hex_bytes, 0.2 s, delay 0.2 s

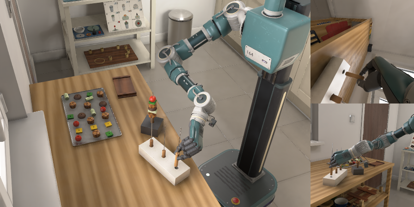R 106 944 860, -76 58 -30, 37 1 -93, 3, tips 15 34 124, 16 58 126, 6 45 62, -10 43 56, -22 42 51. Base. Camera 1820, 1 63 78, 100 -2 0

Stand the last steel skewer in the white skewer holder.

8237FC810800800800FFF800800800800800800800800800800800800800800800800800800
